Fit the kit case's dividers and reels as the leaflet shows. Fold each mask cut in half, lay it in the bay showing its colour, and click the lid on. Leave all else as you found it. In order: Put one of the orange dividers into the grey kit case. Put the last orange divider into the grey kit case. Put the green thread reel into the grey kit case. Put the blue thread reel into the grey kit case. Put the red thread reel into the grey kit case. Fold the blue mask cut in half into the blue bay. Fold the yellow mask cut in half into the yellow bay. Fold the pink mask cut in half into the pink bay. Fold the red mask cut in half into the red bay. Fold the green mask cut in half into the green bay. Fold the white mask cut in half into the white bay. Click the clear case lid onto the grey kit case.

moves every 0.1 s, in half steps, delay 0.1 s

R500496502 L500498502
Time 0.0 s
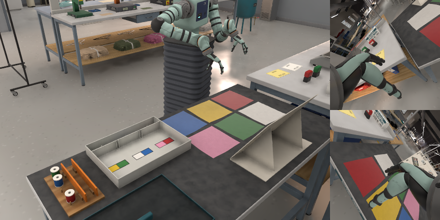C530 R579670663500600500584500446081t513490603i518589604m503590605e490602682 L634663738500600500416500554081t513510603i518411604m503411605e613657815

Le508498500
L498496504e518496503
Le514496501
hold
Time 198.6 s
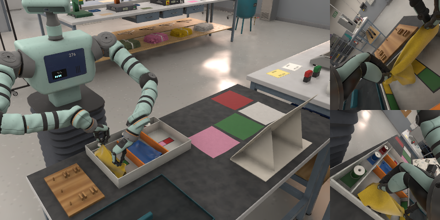C530 R430690501500600500577500564000t513531605i516541605m504539604e351631451 L454696473500600500577500564000t513464603i516453604m504454604e480641558

R504502508
hold
hold
hold
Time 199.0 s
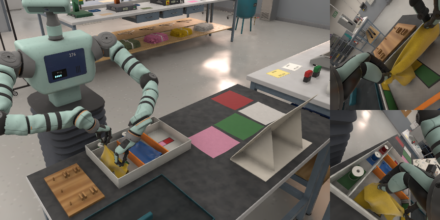C530 R432691502500600500577500564000t513531605i516541605m504539604e353632451 L455698475500600500577500564000t513464603i516453604m504454604e480642559

hold
hold
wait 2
R496486498 L496484498
R492474494 L492472496
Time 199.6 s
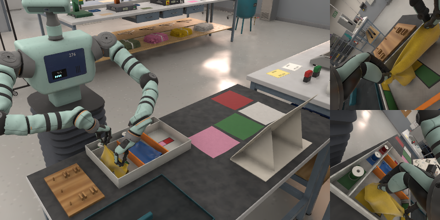C530 R432691502500600500577500564000t513531605i516541605m504539604e353632451 L455698475500600500577500564000t513464603i516453604m504454604e480642559

R488468495 L490468495
R488468495 L490468495e505478488
R490470495 L490466495
R492470494 L490468495
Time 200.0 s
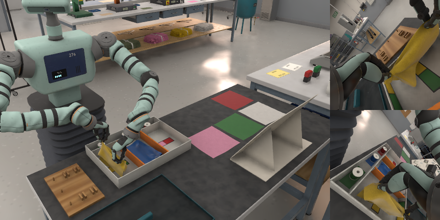C530 R430686501500600500577500564000t513531605i516541605m504539604e351628449 L453691473500600500577500564000t513464603i516453604m504454604e481638557

R490470495 L490468495
R490470495 L490468495
R490470495 L490466495
R490470495 L490468495
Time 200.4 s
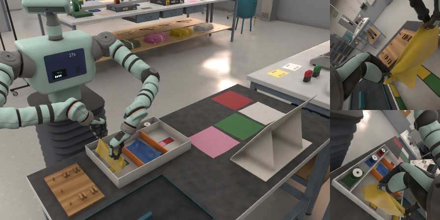C530 R428679499500600500577500564000t513531605i516541605m504539604e348623448 L451685471500600500576500564000t513464603i516453604m504454604e482634556

R486472493 L487472491
R483476489 L483474489
R477482483 L477480485
R471488480 L471486478
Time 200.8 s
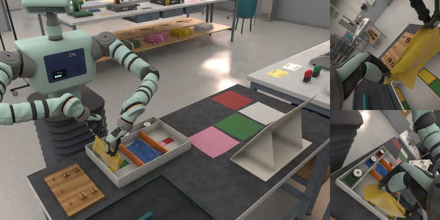C530 R425674497500600500577500564000t513531605i516541605m504539604e345619446 L449679469500600500577500564000t513464603i516453604m504454604e482631553

R466492476 L464490474
R462494474 L464492472
R462494472 L464494472
R462496474 L462494474
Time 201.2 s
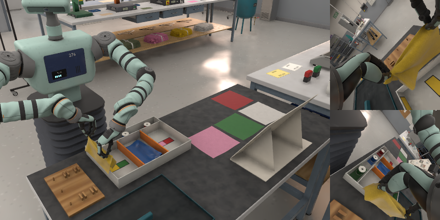C530 R418672491501600500577500564000t513531605i516541605m504539604e336616445 L442677463500600501577500564000t513464603i516453604m504454604e477630547

R467498478 L466496476
R473502480 L473502482
R481510487 L481510487
R490518495 L490516493
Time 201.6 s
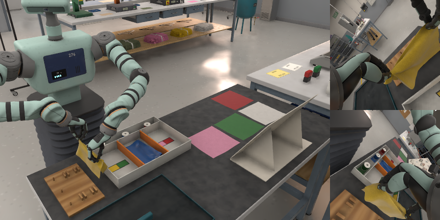C530 R410672485500600500577500564000t513531605i516541605m504539604e326614446 L434677457500600501577500564000t513464603i516453604m504454604e470630541

R496522498 L496520500
R500526500 L498524502
R502528502 L500526504
R502526504 L500526504
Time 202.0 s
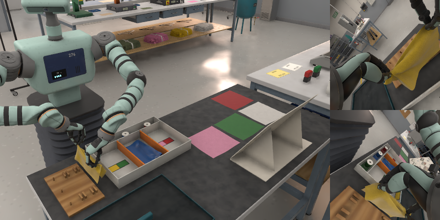C530 R409678483500600500577500564000t513531605i516541605m504539604e325617446 L433683455500600500577500564000t513464603i516453604m504454604e467632539

R502526506 L502524504
R504524508 L504522508
R509522511 L511518511
R515520515 L515514515
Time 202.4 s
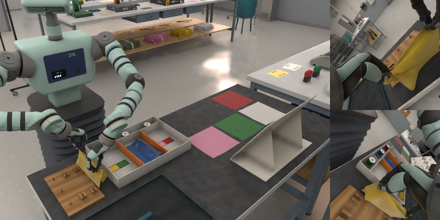C530 R410684484500600500577500564000t513531605i516541605m504539604e326622447 L433689456500600500577500564000t513464603i516453604m504454604e466635540

R519516517 L519510519
R519516519 L521508521
R519516521 L521508519
R519516521 L519510519
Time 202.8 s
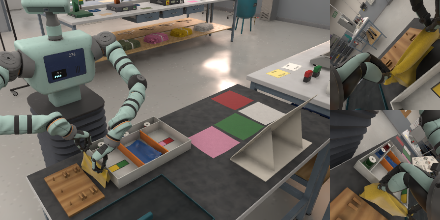C530 R414689487500600500577500564000t513531605i516541605m504539604e331626447 L437692459500600500577500564000t513464603i516453604m504454604e468638543

R521516519 L519510521
R521514519 L521508521
R519514521 L521508519500502500500
R519514521 L521508519
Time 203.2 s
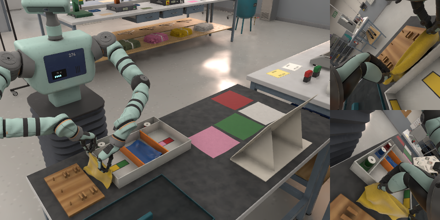C530 R418693491500600500577500564000t513531605i516541605m504538604e336630449 L442695463500600500577500564000t513464603i516453604m504454604e471640547

R521510521 L519506521
R521506521 L521504521
R521504521 L521500519
R519502519 L521500519e515496515
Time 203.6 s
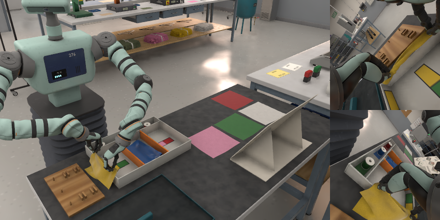C530 R423696495500600500577500564000t513531605i516541605m504538604e342634450 L447697467500600500577500564000t513464603i516453604m504454604e474641551

R519502519 L521502521
R521502521 L521500521
R521502521 L521500521
R519502517 L519500519
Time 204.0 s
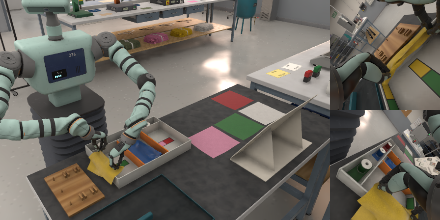C530 R428698499500600500577500564000t513531605i516541605m504538604e348636452 L451698471500600500577500564000t513464603i516453604m504454604e478641555

R511500511 L511500511
hold
hold
hold
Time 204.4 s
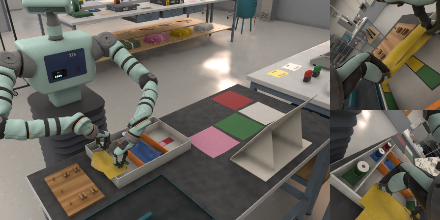C530 R430698502500600500577500564000t513531605i516541605m504538604e351637453 L454698473500600500577500564000t513464603i516453604m504454604e479641557

hold
hold
hold
R507498510 L506498508
R515498517 L513498515
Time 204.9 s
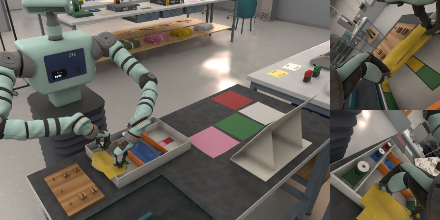C530 R430698501500600500577500564000t513531605i516541605m504538604e350637453 L454698473500600500577500564000t513464603i516453604m504454604e479641557

R519498519 L515500517
R519498519 L515502517500498500500
R517498515 L515500515
R515498515 L513500513
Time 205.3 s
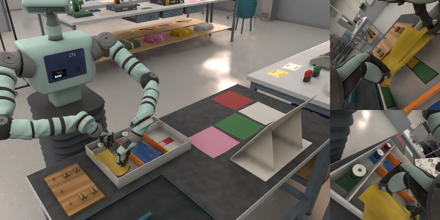C530 R434699505500600500577500564000t513531605i516541605m504538604e355638455 L458699476500600500577500564000t513464603i516453604m504454604e481642560

R513498515 L511500513
R511498513 L509500511
R511498511 L509502509
R511498511 L507502510
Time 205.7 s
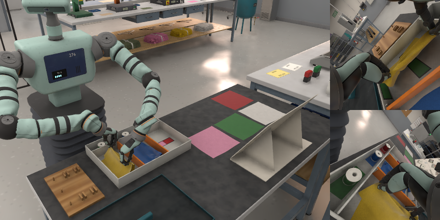C530 R438699508500600500577500564000t513531605i516541605m504538604e359639457 L460700479500600500576500564000t513464603i516453604m504454604e483642563

R511500509 L504500508
R509500509 L506500508
R509500511 L507502510
R509500509 L504502508
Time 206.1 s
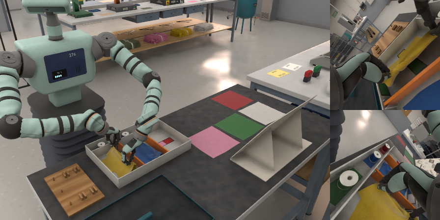C530 R440699510500600500577500564000t513531605i516541605m504538604e362640458 L462701480500600500576500564000t513464603i516453604m504454604e483643565

R504498506 L502500506
hold
hold
hold
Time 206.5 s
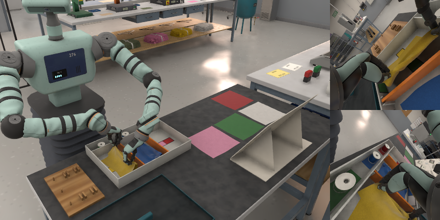C530 R442699511500600500577500564000t513531605i516541605m504538604e363640459 L463701481500600500576500564000t513464603i516453604m504454604e484643565

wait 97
Ri500487494
hold
hold
hold
hold
hold
hold
hold
hold
hold
hold
hold
hold
hold
hold
hold
hold
hold
hold
hold
hold
hold
hold
hold
hold
hold
hold
hold
hold
hold
hold
hold
hold
hold
hold
hold
hold
R496504498 L498500500
R492510496 L498502500
R492512494 L498504500
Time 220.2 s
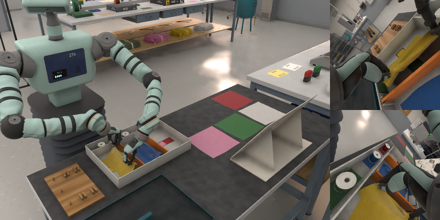C530 R441700511500600500577500564000t513531605i517541605m504539604e363641459 L463702481500600500576500564000t513464603i516453604m504454604e483643565

R492512494 L498504500
R492512494 L496504500
R492510494 L496504500
R492510494 L496504500
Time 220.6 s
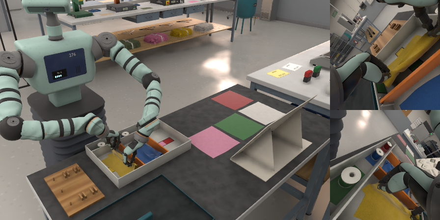C530 R440704509500600500577500564000t513531605i517541605m504539604e361642459 L463704481500600500576500564000t513464603i516453604m504454604e483644565

R492508494 L496504500
R494506494 L496506500
R494506494 L496504500
R494506494 L498504500
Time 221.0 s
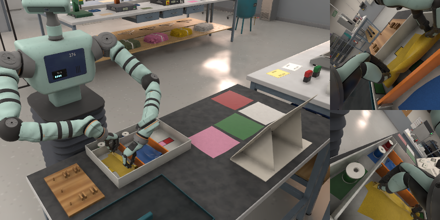C530 R438706508500600500577500564000t513531605i517541605m504539604e359643459 L462705481500600500576500564000t513464603i516453604m504454604e482645564

R492506494 L498504500
R492506496 L496504500
R494506496 L496504500
L496502500
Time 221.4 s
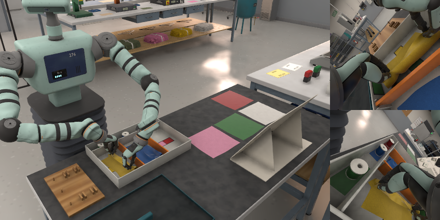C530 R437708506500600500577500564000t513531605i517541605m504539604e358644459 L462707480500600500576500564000t513464603i516453604m504454604e481646564

R498498500
hold
hold
R498486500 L500490502498502500500
R498474500500498500500 L500484502
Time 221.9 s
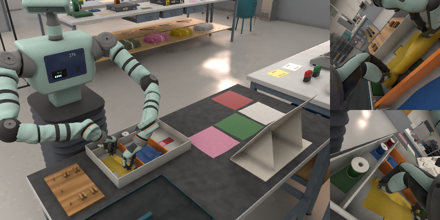C530 R437709506500600500577500564000t513531605i517541605m504539604e357644459 L462707480500600500576500564000t513464603i516453604m504454604e480646564

R498470500 L498482502
R498470500 L498482502
R498470502 L500482502
R498472500 L498482502
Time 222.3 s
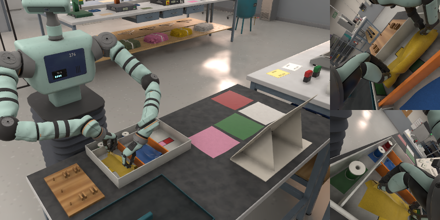C530 R437703506500600500576500565000t513531605i517541605m504539604e357641457 L462704480500600499577500564000t513464603i516453604m504454604e482645564

R498472498 L498482502
R496474496 L496484500
R490478493 L494484496
R485482489 L492484494
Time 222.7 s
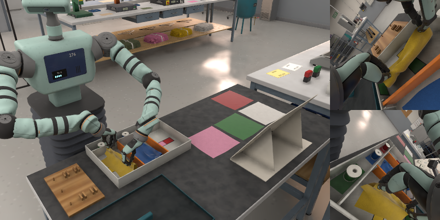C530 R437697505500600500576500565000t513531605i517541605m504539604e357637455 L462701480500600499577500564000t513464603i516453604m504454604e483643565

R483486485 L488484493
R481488483 L488486493
R481488483 L488486493
R483490485 L490488495
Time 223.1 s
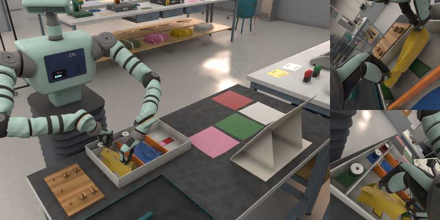C530 R433695501500600500576500565000t513531605i517541605m504539604e353635453 L460699478500600499577500564000t513464603i516453604m504454604e483642563

R485494487 L494490496
R485498487 L496494498
R487500489 L496496500
R487500489
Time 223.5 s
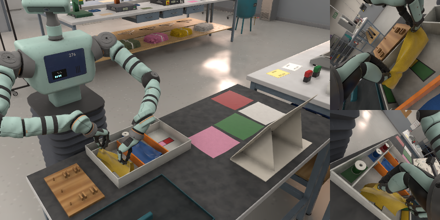C530 R430694498500600500576500565000t513531605i517541605m504539604e349633451 L459697477500600500577500564000t513464603i516453604m504454604e482641562

R487502491 L498496500
R487502491
hold
hold
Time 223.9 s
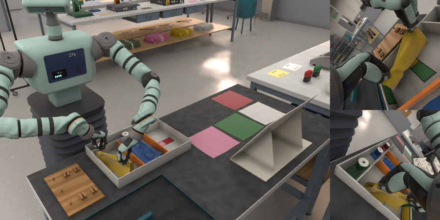C530 R427694495500600500576500565000t513531605i517541605m504539604e346633450 L458697477500600500577500564000t513464603i516453604m504454604e482641561

hold
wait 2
L500498504
hold
hold
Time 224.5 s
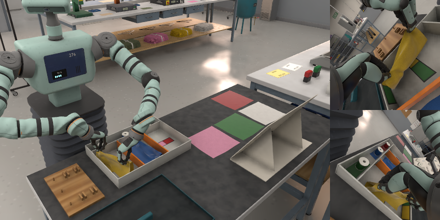C530 R427694495500600500576500565000t513531605i517541605m504539604e346633450 L458697477500600499577500564000t513464603i516453604m504454604e482641562

hold
R500502504
R500506504
R498506504500502500500 L500498502
R500506506 L500500504502498500500
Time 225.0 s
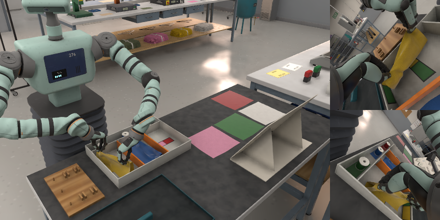C530 R428695495500600500576500565000t513531605i517541605m504539604e346634451 L458697477500600499577500564000t513464603i516453604m504454604e482641562

R502504508 L500500506
R505504510 L502500506500500500500
R507506512 L504502506
R509506513 L504504508
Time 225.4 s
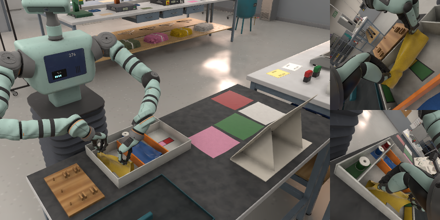C530 R428697496500600500577500564000t513531605i517541605m504539604e347635451 L459698478500600500577500564000t513464603i516453604m504454604e482642562

R509508513 L504504508
R511510515 L506506508
R513512517 L507508510
R513512517 L507508510
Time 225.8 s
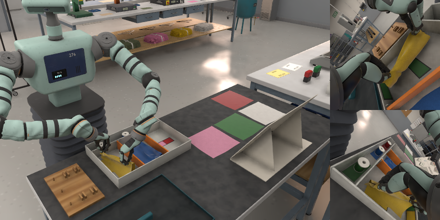C530 R431700499500600500577500564000t513531605i517541605m504539604e350637453 L460700479500600500577500564000t513464603i516453604m504454604e483643563

R511514517 L506508508
R511514517 L506508508
R511514515 L504506508
R511514515 L504506506
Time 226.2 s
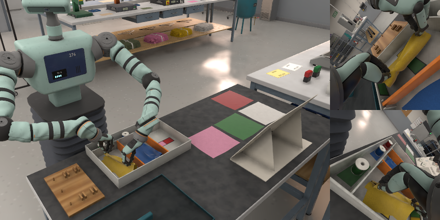C530 R434703503500600500577500564000t513531605i517541605m504539604e354641455 L462702480500600500577500564000t513464603i516453604m504454604e483644564

R511514513 L504504506
R509512511 L502502504
R507510510 L500502504
R507508510 L500502504
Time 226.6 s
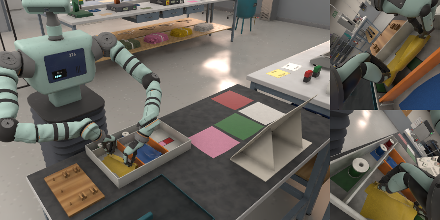C530 R436707505500600500577500564000t513531605i517541605m504539604e357643458 L463704481500600500577500564000t513464603i516453604m504454604e482645565

R502504506
hold
hold
hold
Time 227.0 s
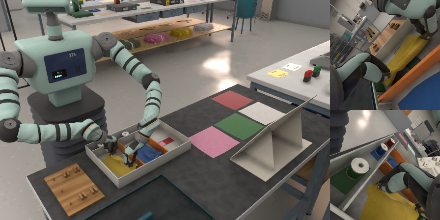C530 R437709506500600500577500564000t513531605i517541605m504539604e358645459 L464704482500600500577500564000t513464603i516453604m504454604e482645565

hold
R498486500 L494492498
R496474496 L492486496
R492470496 L492484496
R492470496 L492484496
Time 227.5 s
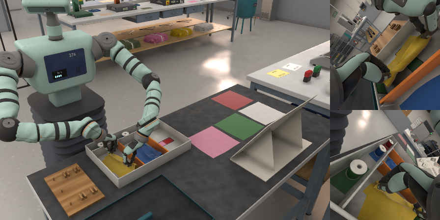C530 R437705506500600500577500564000t513531605i517541605m504539604e357643458 L463703481500600500577500564000t513464603i516453604m504454604e482644565

R494470496 L492484496
R494470496 L492486496
R492470496 L490486495498500500500
R490470493 L490484493e501488490
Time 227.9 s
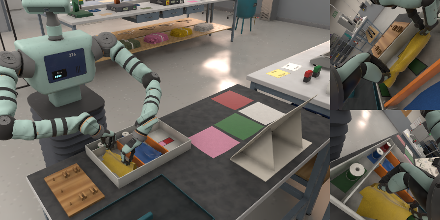C530 R435699505500600500577500564000t513531605i517541605m504539604e356639456 L461700480500600500577500564000t513464603i516453604m504454604e483643564

R487470491 L488484493
R485470489 L485484491
R483470485 L483484489
R483470483 L481482487
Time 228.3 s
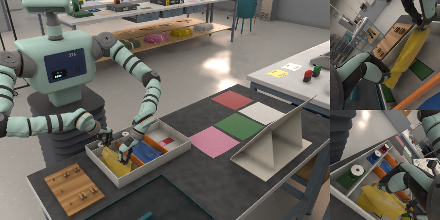C530 R433693502500600500577500564000t513531605i517541605m504539604e353635453 L459697477500600499577500564000t513464603i516453604m504454604e483641562

R481470485 L481482487
R481470485 L481484487
R481472483 L483486487
R479476483 L483486489
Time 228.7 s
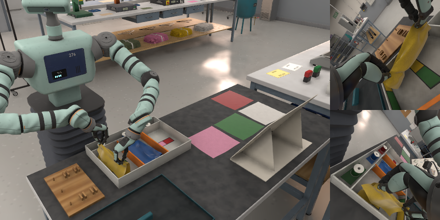C530 R429687498500600500577500564000t513531605i517541605m504539604e349630450 L455694474500600500577500564000t513464603i516453604m504454604e482640559

R479482483 L485488491
R479488483 L487490491
R479492481 L488492493
R479496481 L490494493
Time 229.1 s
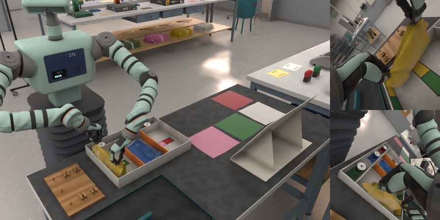C530 R424684493500600500577500564000t513531605i517541605m504539604e343626448 L452693471500600500577500564000t513464603i516453604m504454604e480639556

R481498485 L492494494
R483502489 L492496496
R490508495 L494498498
R494512498 L496500498
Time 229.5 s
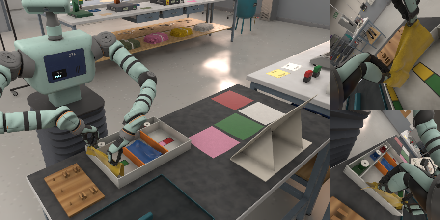C530 R420684490500600500577500564000t513531605i517541605m504539604e338625447 L450692470500600500577500564000t513464603i516453604m504454604e479638554

R498514504498500500500 L498502500
R502518508 L500502502
R502518508 L500502504
R502516508 L498502504
